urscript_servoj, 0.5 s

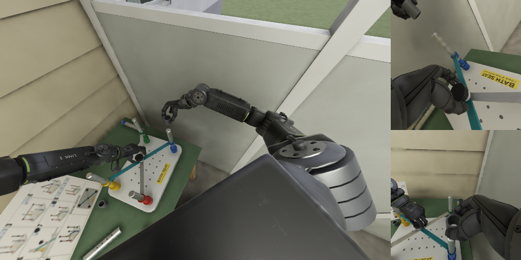R joints 34 45 -41 104 73 -52 31, 518 -110 364, -18 59 -78, 96 29 0, 27, tips 13 17 104, 20 55 105, 5 57 105, -8 36 47, -18 35 43. L joints 86 27 -137 84 -28 9 109, 494 90 192, -1 0 -100, -31 95 1, 49, tips 13 -9 104, 20 -70 105, 6 -70 105, -8 -34 55, -18 -33 48. Torso joints 835. Base. Camera 117 -35 834, 49 -28 -82, -49 -87 0
servoj([0.5932, 0.7921, -0.7071, 1.8223, 1.2696, -0.9030, 0.5387]) # right
rq_move(170) # right
set_thumb([0.013, 0.017, 0.104]) # right
set_index([0.020, 0.055, 0.105]) # right
set_middle([0.005, 0.057, 0.105]) # right
set_ring([-0.008, 0.036, 0.047]) # right
set_little([-0.018, 0.035, 0.043]) # right
servoj([1.4926, 0.4665, -2.3993, 1.4653, -0.4973, 0.1576, 1.9044]) # left
rq_move(101) # left
set_thumb([0.013, -0.009, 0.104]) # left
set_index([0.020, -0.070, 0.105]) # left
set_middle([0.006, -0.070, 0.105]) # left
set_ring([-0.008, -0.034, 0.055]) # left
set_little([-0.018, -0.033, 0.048]) # left
set_torso([0.835])
set_base([0.000, 0.000, 0.0000])

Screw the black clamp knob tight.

servoj([0.5946, 0.7923, -0.7068, 1.8232, 1.2689, -0.9047, 0.5405]) # right
rq_move(218) # right
set_thumb([0.014, 0.032, 0.101]) # right
set_index([0.019, 0.049, 0.104]) # right
set_middle([0.005, 0.050, 0.103]) # right
set_ring([-0.008, 0.036, 0.046]) # right
set_little([-0.018, 0.034, 0.043]) # right
servoj([1.4527, 0.4237, -2.3430, 1.7418, 0.3478, -0.8604, 1.9752]) # left
rq_move(107) # left
set_thumb([0.012, -0.009, 0.104]) # left
set_index([0.020, -0.068, 0.105]) # left
set_middle([0.006, -0.067, 0.105]) # left
set_ring([-0.009, -0.034, 0.054]) # left
set_little([-0.018, -0.033, 0.050]) # left
set_base([0.000, 0.000, 0.0002])
